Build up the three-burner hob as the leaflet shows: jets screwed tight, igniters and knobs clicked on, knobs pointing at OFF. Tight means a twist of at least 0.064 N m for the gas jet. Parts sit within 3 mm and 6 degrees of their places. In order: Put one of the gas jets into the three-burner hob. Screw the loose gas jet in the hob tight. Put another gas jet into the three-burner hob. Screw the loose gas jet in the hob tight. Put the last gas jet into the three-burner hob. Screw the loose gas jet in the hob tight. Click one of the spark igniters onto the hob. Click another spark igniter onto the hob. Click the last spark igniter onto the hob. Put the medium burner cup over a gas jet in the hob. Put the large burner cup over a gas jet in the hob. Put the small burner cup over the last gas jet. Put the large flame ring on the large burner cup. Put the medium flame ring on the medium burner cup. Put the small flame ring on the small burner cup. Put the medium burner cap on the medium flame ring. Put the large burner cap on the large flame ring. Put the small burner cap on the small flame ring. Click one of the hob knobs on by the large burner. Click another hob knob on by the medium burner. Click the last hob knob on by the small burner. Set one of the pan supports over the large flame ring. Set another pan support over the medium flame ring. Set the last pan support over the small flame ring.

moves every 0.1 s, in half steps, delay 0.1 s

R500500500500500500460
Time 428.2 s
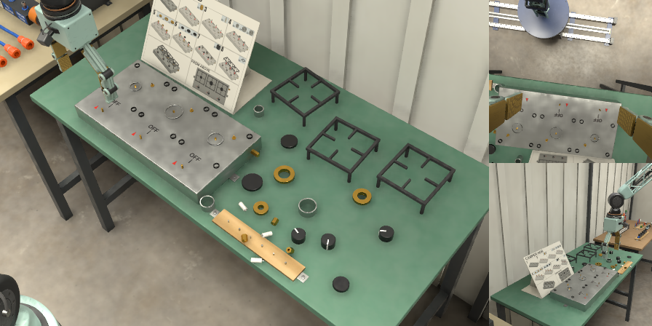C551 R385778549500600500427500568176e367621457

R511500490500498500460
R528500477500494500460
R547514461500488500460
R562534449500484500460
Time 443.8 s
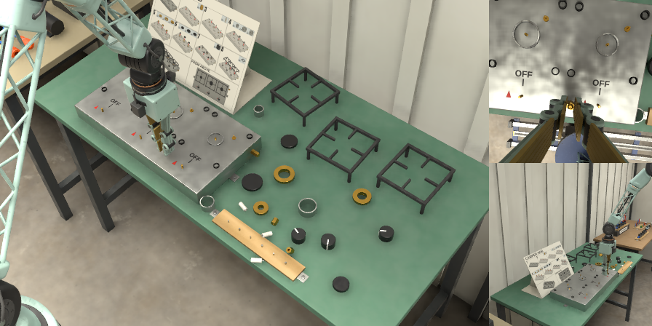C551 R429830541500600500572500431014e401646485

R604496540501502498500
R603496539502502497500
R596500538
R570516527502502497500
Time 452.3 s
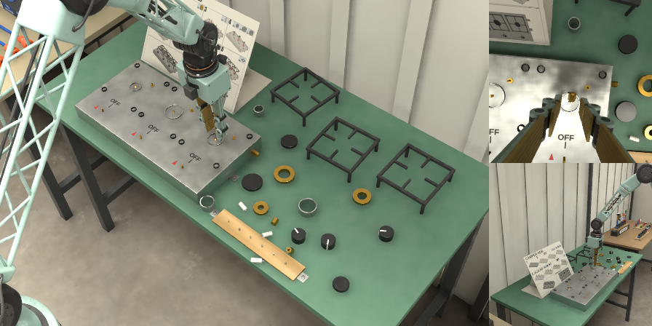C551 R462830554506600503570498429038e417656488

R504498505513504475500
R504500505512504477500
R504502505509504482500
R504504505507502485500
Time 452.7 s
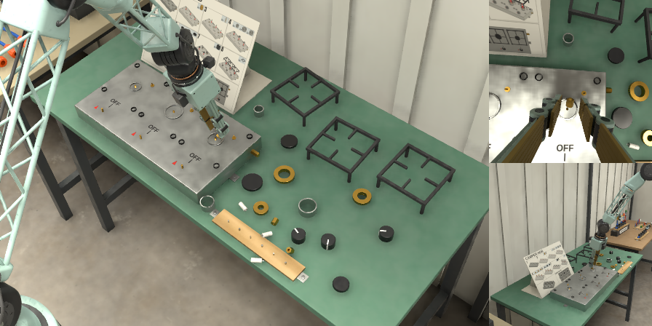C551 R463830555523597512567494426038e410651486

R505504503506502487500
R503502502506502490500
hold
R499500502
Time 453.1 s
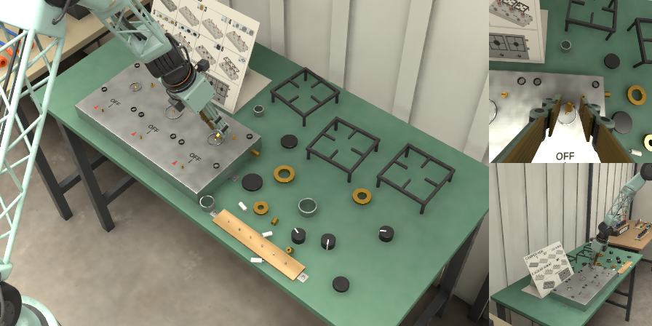C551 R464831555530594516565492425038e408651487

hold
R500500500
R500502500500500500488
R505512503
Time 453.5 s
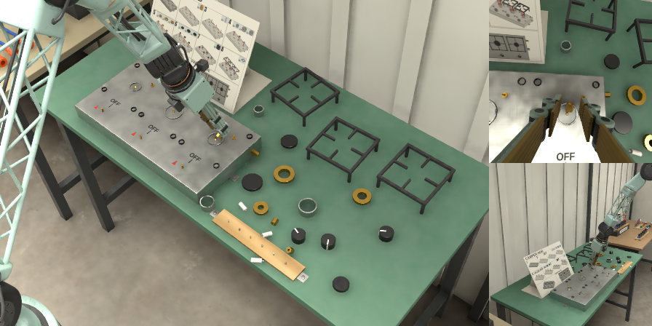C551 R463831556531594516565492425038e408651488

R509520505
R509522505
R505516503
hold
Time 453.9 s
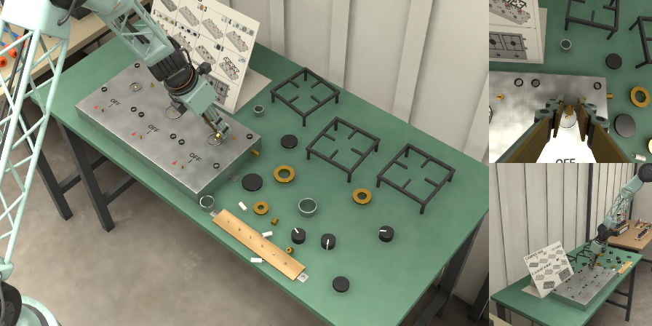C551 R465834556531594516565492425026e409653490

hold
hold
R502500501501502498474
hold
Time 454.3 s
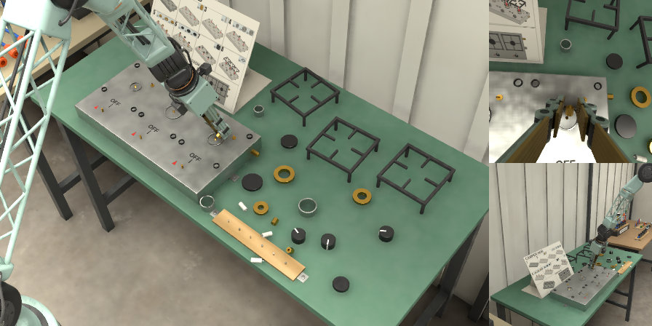C551 R465835557531594516565492425026e410654490

R500502500498500499500
R500500500
hold
hold
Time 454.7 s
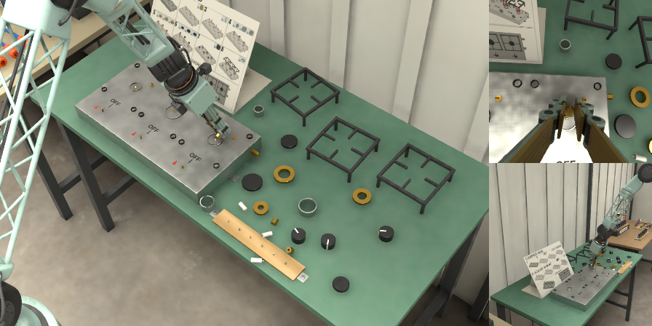C551 R465835557531594516565491424016e409654491

hold
hold
R491482495
R480464490
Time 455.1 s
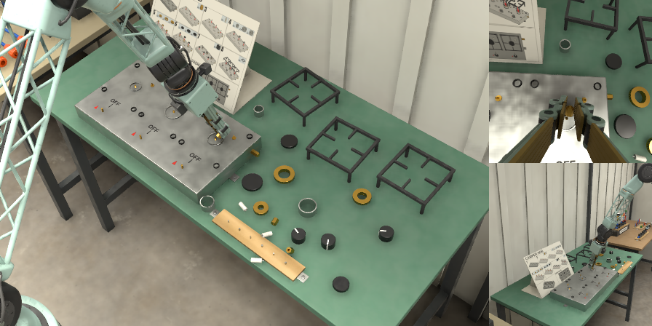C551 R465835557531594516565491424015e409654491

R481468489502502497500
R490490494504502493500
R494502499505502489500
R490500496505504489500
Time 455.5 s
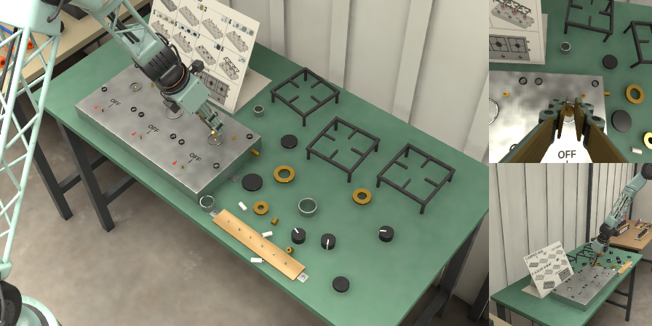C551 R462830555535592518564491424015e405650487

R491498499506504490500
R490500496506504490500
R490500496508504486500
R489504498509504485500
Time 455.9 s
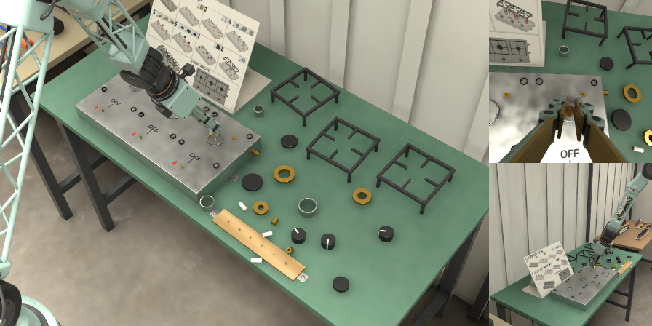C551 R460829554543588521561489421015e402649489

R488504500509504485500
R487502499510504480500
R482504498516506474500
R477504500521508470500
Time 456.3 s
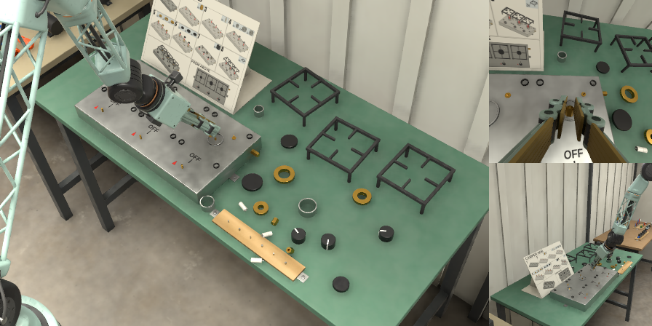C551 R457830554554580527557488419015e397651493

R475504499523508467500
R477504495521508466500
R477506495521508466500
R477506495521508466500
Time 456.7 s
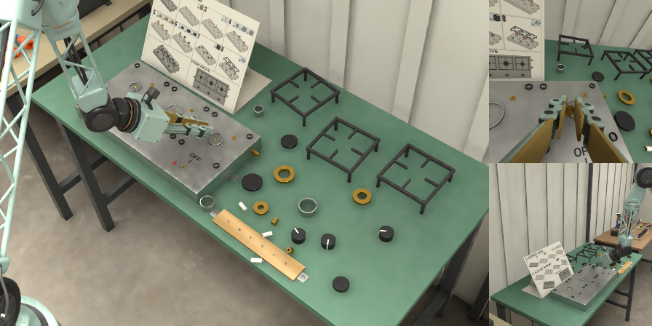C551 R452831553570562535551491415015e389660505

R477504495523506467500
R478506494523506467500
R478506494524506465500
R479506496524506465500
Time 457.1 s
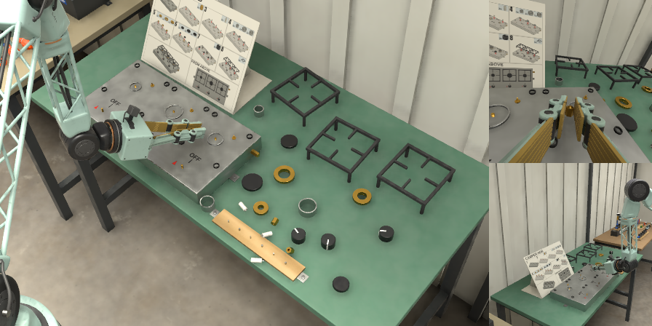C551 R447831553582539541547495412015e380678522

R480506495524506465500
R483512494520506468500
R487522494515504476500
R491524495508502486500
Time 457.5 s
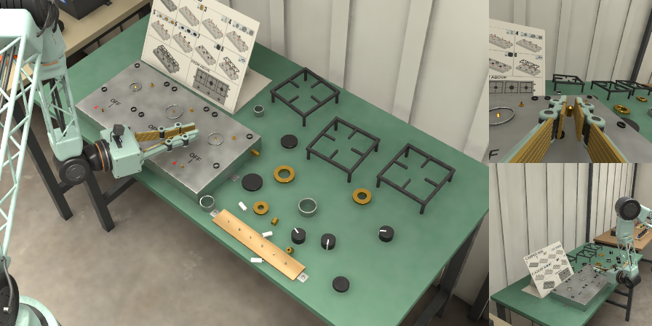C551 R442833552589515543544500410015e371702537

hold
R501504498
hold
hold
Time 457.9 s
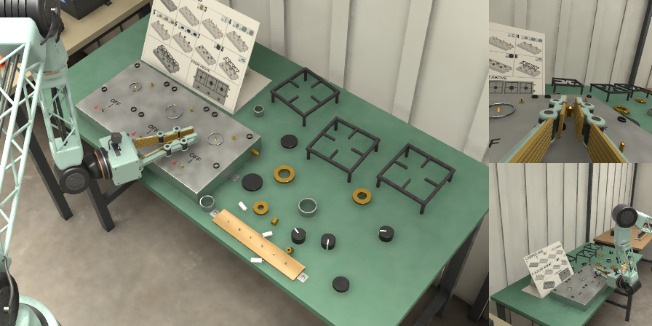C551 R442836552590510543543500410015e368712541

R500506500
R500510500499500497500
hold
R500502500501500498500
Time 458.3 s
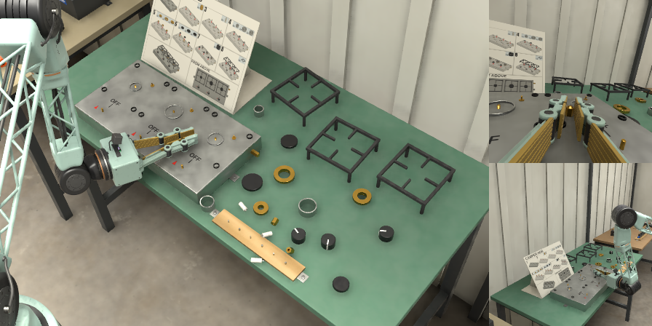C551 R442837552590510543543500410015e369713542

hold
hold
R501502498500500500520
hold
hold
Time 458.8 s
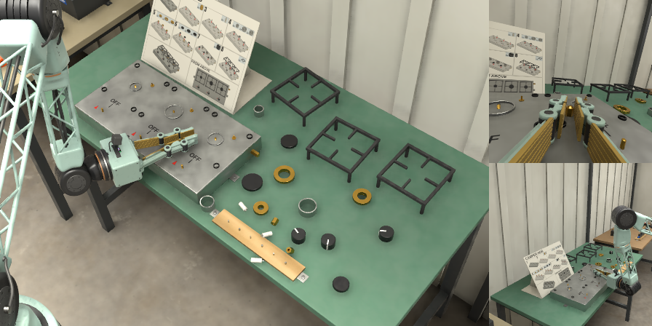C551 R442837552590509543543500410015e369715542

hold
hold
hold
R502486501500500500504
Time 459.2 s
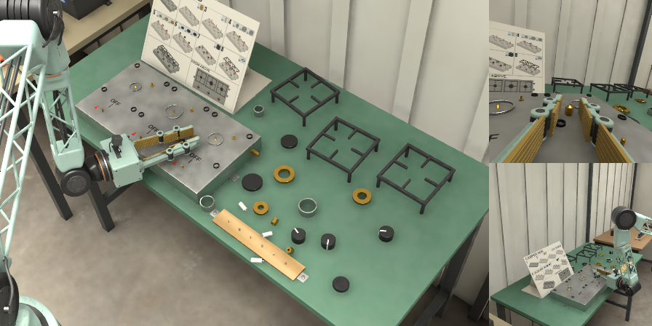C551 R442837551590509543543500410036e369715542

R505462503
R507458504499500509500
R507476504498502522500
R506490501496502533500
